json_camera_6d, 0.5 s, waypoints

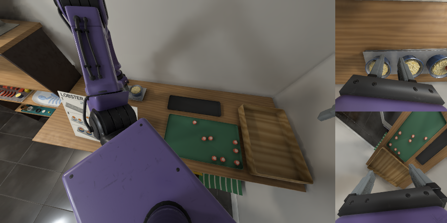R 419 42 251, 0 50 87, -66 -65 37, 94. L -294 -143 767, 0 50 87, -92 -33 19, 38. Base. Head 49 60. Camera 1516, 0 -50 -87
{"right": {"position": [0.419, 0.042, 0.251], "rotation": [-0.749, 0.575, -0.329, -0.662, -0.650, 0.373], "gripper": 0.094}, "left": {"position": [-0.294, -0.143, 0.767], "rotation": [-0.387, 0.800, -0.459, -0.922, -0.334, 0.194], "gripper": 0.038}, "base": [0.000, 0.000, 0.000], "head": [0.849, 1.050]}

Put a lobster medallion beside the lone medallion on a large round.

{"right": {"position": [0.422, 0.043, 0.252], "rotation": [-0.750, 0.574, -0.330, -0.662, -0.652, 0.371], "gripper": 0.094}, "left": {"position": [-0.168, -0.098, 0.740], "rotation": [-0.421, 0.784, -0.457, -0.907, -0.366, 0.207], "gripper": 0.038}, "base": [0.000, 0.000, 0.000], "head": [0.846, 1.049]}
